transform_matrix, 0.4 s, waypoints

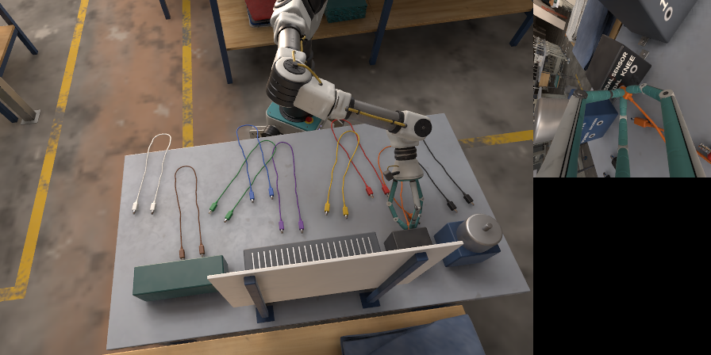R 660 -624 62, 46 -64 -61, -35 50 -79, 6, tips 0 -1 196, 11 9 199, -11 9 199. Base. Camera 505 -1121 1039, -27 40 -87, 88 47 -6
matrix: -0.813 -0.355 0.461 0.660 -0.582 0.497 -0.644 -0.624 -0.001 -0.792 -0.610 0.062; gripper: 0.006; thumb: 0.000 -0.001 0.196; index: 0.011 0.009 0.199; middle: -0.011 0.009 0.199
base: 0.000 0.000 0.000

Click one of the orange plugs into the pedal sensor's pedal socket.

matrix: -0.814 -0.350 0.462 0.657 -0.580 0.492 -0.649 -0.620 0.000 -0.797 -0.604 0.060; gripper: 0.000; index: 0.006 0.007 0.198; middle: -0.006 0.007 0.198
